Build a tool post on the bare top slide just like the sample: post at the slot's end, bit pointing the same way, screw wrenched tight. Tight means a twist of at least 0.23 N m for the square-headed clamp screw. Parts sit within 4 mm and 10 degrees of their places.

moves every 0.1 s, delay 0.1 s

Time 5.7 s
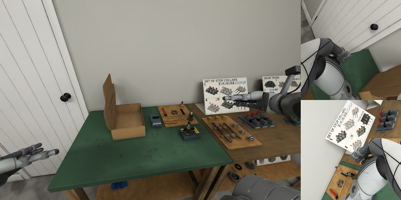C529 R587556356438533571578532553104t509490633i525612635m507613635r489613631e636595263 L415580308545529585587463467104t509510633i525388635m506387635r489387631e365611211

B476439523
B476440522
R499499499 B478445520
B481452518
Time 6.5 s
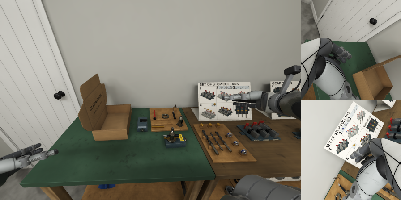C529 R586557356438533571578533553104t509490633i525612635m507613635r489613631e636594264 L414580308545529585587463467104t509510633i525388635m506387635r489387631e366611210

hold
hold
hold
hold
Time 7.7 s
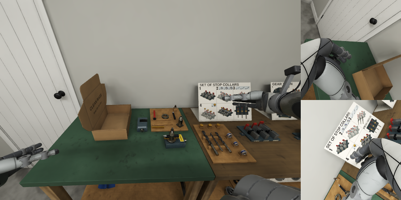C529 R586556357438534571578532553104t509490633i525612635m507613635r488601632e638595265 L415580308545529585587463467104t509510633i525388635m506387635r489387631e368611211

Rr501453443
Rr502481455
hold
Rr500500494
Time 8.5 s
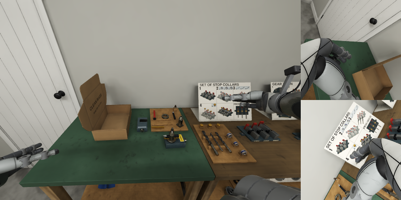C529 R586557357438534571578532553104t509490633i526612635m507613635r489543571e639593263 L415580308545529585587463467104t509510633i525388635m506387635r489387631e369611210

Re509468470
Re507465471
Re505463473
Re503463475
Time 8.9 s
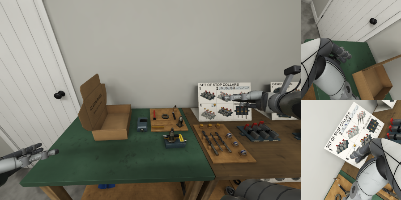C529 R586556357438534571578532553104t509490633i526612635m507613635r489543571e643579252 L415580308545529585587463467104t509510633i525388635m506387635r489387631e368611211

Re501470481
hold
hold
hold
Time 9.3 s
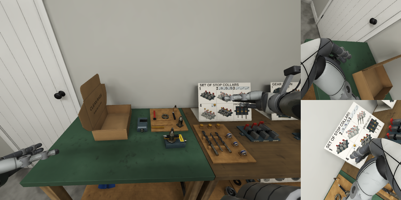C529 R586557357438534571578532553104t509490633i526612635m507613635r489543571e644567244 L415580308545529585587463467104t509510633i525388635m506387635r489387631e369611211

hold
hold
hold
hold
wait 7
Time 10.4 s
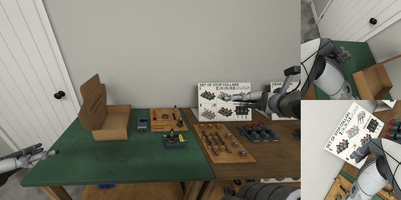C529 R586557357438534571578532553104t509490633i526612635m507613635r489543571e643568244 L415580308545529585587463467104t509510633i525388635m506387635r489387631e369611211

hold
hold
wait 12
R493498509498499496500t501505501i500497501m500497500e504497524
R485496521496498492500t501508501i500493501m500494500e506495552
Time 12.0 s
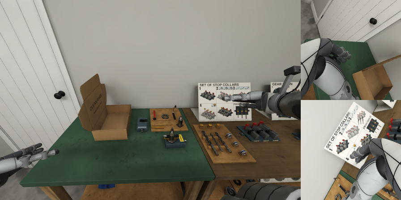C529 R586557357438534571579532553104t509490633i526612635m507613635r489543571e643568244 L415580308545529585587463467104t509510633i525388635m506387635r489387631e369611211

R476495535494497487500t502510500i500490500m500491500e505490577
R471496543492496484500t502510500i500490499m500490500e498483589
R467499546492495483500t502510500i500491499m500489500e489477588
R467504545492495483500t502510500i500491500m500489500e483476580
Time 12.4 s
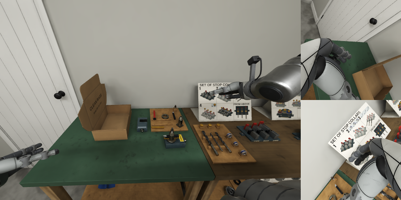C529 R576556372443552563581522555081t511503634i526599635m506601635r489543571e644564272 L415580308545529585587463467104t509510633i525388635m506387635r489387631e368612210

R468512542491494482500t502510500i500491500m500489500e480470566
R470520540491494482500t501509500m500490500e478461553
R474531535491493483500t501503500i500495500m500495500e478465542
R478540530490493484500t500503500i500495500m500496500e477470537
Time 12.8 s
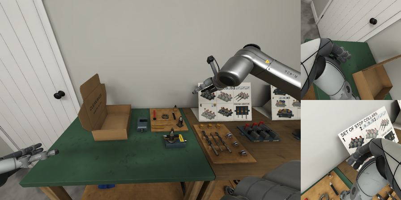C529 R563564390454573550579509560057t513515634i526589635m506588635r489543571e637551300 L415580308545529585587463467104t509510633i525388635m506387635r489387631e369611210

R483545525490492484500t500503500i500497500
R486549520490492485500t501515498i499493499m500492498r500501497
R489552515489491485500t500501500i500499500m500499500r500501500
R491552511489491486500
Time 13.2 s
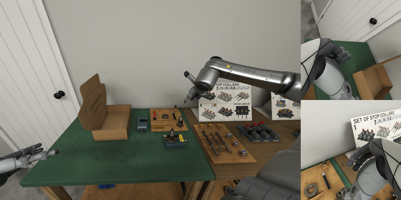C529 R556585400467589533573501568042t514524633i525583635m506582634r489544570e627538314 L415580308545529585587463467104t509510633i525388635m506387635r489387631e369611210

R493550507490492488500t499493501
R496545504491493490500
R499536501494495494500e472480518
R500526499e479485512
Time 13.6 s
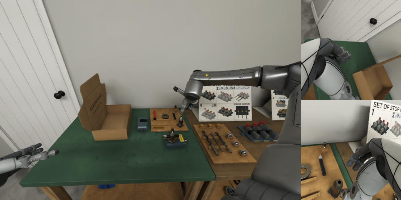C529 R554605402481597517565500576051t513517634i526584635m506584635r489544571e614527324 L415580308545529585587463467104t509510633i525388635m506387635r489387631e369611210

R500512498500500500500e488491507
R501504497
hold
hold
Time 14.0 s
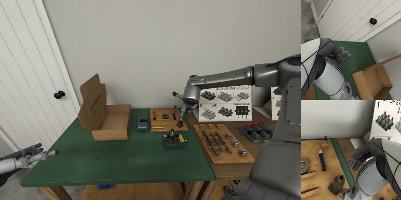C529 R555611402481597516564500577051t513517634i526584635m506584635r489544571e609523327 L415580308545529585587463467104t509510633i525388635m506387635r489387631e369611210

hold
hold
R500498498
R500497497
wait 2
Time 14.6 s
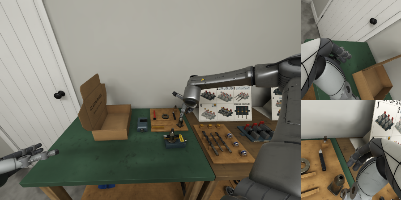C529 R555611402481597516564500577051t513517634i526584635m506584635r489544571e610523327 L415580308545529585587463467104t509510633i525388635m506387635r489387631e369611210

hold
R498508503
R498518508500500499500
R498524509e464484519
